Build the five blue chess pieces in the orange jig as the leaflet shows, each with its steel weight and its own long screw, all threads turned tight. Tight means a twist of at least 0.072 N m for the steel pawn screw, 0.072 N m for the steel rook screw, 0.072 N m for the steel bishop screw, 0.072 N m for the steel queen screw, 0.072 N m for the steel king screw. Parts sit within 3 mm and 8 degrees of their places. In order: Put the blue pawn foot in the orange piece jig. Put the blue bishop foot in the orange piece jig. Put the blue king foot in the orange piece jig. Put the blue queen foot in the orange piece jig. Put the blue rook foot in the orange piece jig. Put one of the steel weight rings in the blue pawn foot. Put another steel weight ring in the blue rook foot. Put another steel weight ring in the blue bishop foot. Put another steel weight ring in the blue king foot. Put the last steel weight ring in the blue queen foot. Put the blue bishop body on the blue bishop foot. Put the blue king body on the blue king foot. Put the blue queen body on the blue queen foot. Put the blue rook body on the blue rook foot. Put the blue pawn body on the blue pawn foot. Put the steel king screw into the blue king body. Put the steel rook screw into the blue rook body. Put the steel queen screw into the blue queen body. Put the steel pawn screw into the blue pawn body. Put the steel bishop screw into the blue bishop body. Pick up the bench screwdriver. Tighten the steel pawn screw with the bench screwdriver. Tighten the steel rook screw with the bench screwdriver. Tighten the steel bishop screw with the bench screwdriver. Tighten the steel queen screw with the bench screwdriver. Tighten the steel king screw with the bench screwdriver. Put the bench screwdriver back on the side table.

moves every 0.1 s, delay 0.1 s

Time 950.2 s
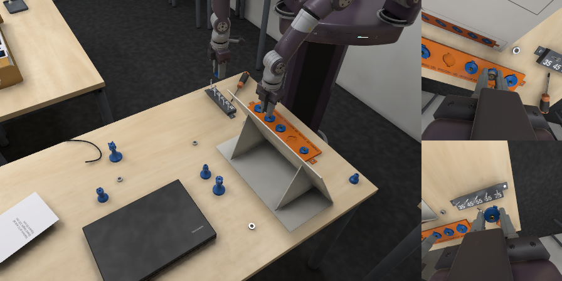C548 R508705528500600500460500592034e517578530 L554716479500600500433500574019e596606499

hold
hold
hold
hold
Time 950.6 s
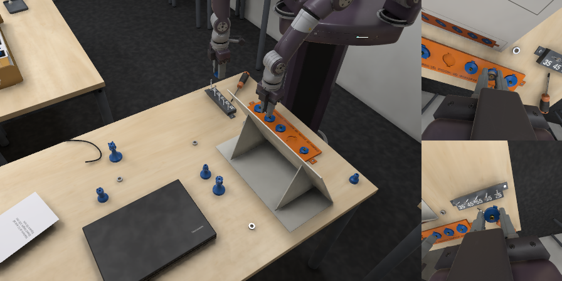C548 R508705528500600500460500592034e517578530 L554716480500600500433500574019e596606499

R504499492500498500500 L508495496
R508499482500496500500 L517491490
R514499469500494500500 L529486483
R518498457500491500500 L538481476
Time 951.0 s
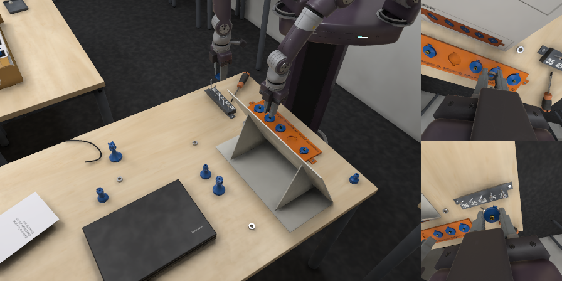C548 R511705521500600500455500589034e518578523 L560713476499600500433500574019e599600496

R520498451500490500500 L543478473
R521498451500490500500 L544478472
R527501456500490500500 L544478473
R533504463499490500500 L544478473
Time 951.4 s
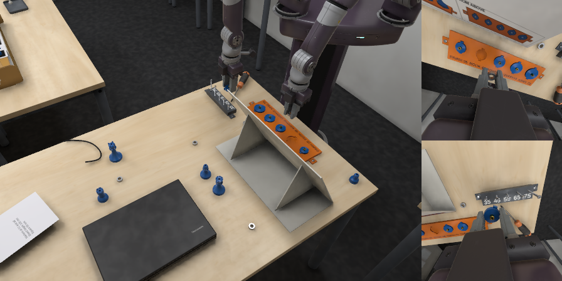C548 R521706502500600501443499582034e526579505 L578704464499600500433499574019e609588487

R539507467499490500500 L544477473
R541508469499490500500 L544477474
R543509469499489500500 L544477473
R543509468499489500500 L543478473
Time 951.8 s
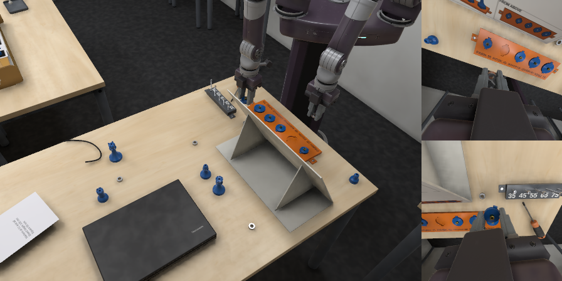C548 R538710489499600501432499573034e542583493 L595695452499600500433499574019e621578481

R543509468499490499500 L540480475
R543509467499490499500 L535482478
R544510468499490499500 L526487484500500499500
R544510468499490499500 L517491490
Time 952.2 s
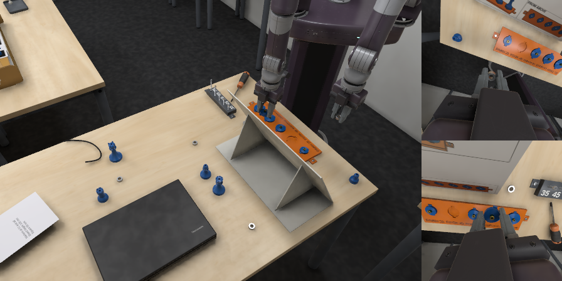C548 R556715476499600500422499562034e559588482 L609688443499600500433500574019e632573477

R543510468500490499500 L508496495
R542509468500490500500 L503498499
R537509472499491500500
R530507477499493499500
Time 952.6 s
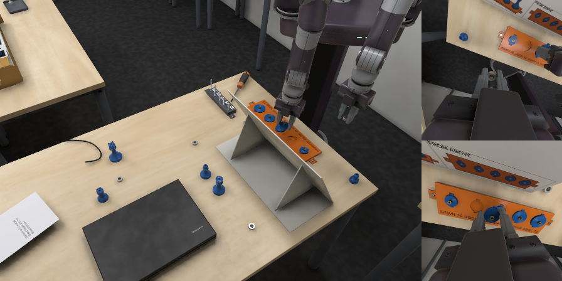C548 R573720464499600501414499551034e574593471 L611687442500600500433500574019e633572476

R519507485499496499500
R510507492499498500500
R504505496
hold
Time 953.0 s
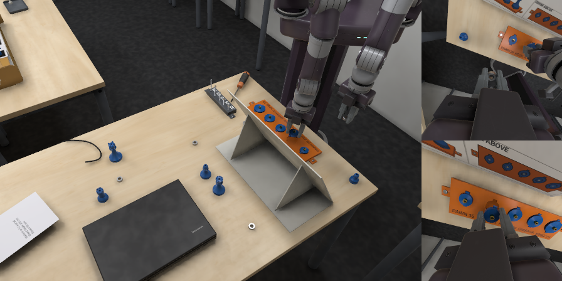C548 R578723460500600500412500547034e579596468 L612687442500600500433500574019e633572476

hold
hold
R500499502
hold
hold
